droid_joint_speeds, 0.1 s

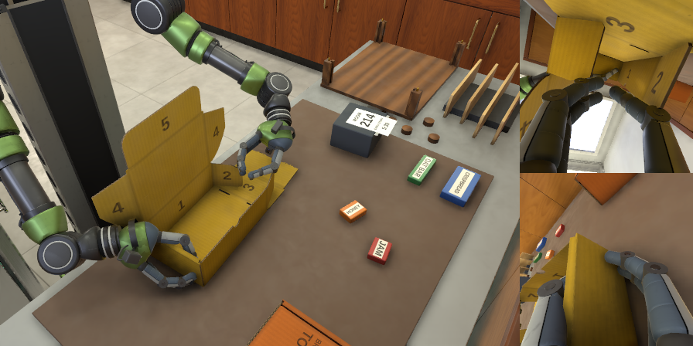R joints 0 10 40 110 -71 7, 570 -53 47, 72 51 -47, 15 -78 -61, 11, tips 0 -14 143, 12 7 144, -12 22 147. L joints 30 -4 69 80 -59 163, 463 187 89, 23 -94 -27, 93 29 -24, 7, tips 0 13 145, 12 -12 146, -12 -12 147. Torso joints 759. Base. Camera 996 -258 733, -54 49 -68, 67 74 0

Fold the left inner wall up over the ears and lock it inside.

[0.00, 0.00, 0.00, 0.00, 0.00, 0.00, 1.00, 0.000, 0.010, -0.001, 0.000, 0.020, 0.010, 0.000, 0.009, 0.010, 0.00, 0.00, 0.00, 0.00, 0.00, 0.00, 0.94, 0.000, 0.000, 0.000, 0.000, 0.000, 0.000, 0.000, 0.000, 0.000, 0.000, 0.000, 0.000, 0.00]
